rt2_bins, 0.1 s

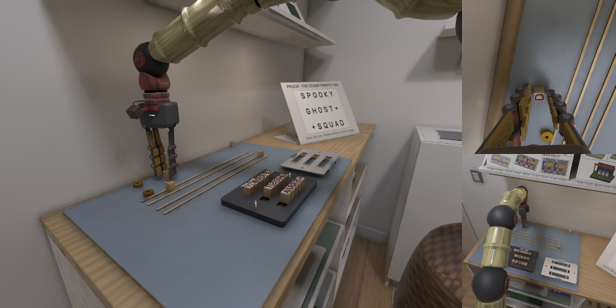R 647 413 45, 0 -1 -100, -77 -64 1, 28. Camera 68 533 261, 83 -47 -31, -50 -86 -3

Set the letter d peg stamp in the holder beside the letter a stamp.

0 128 128 128 128 128 128 233
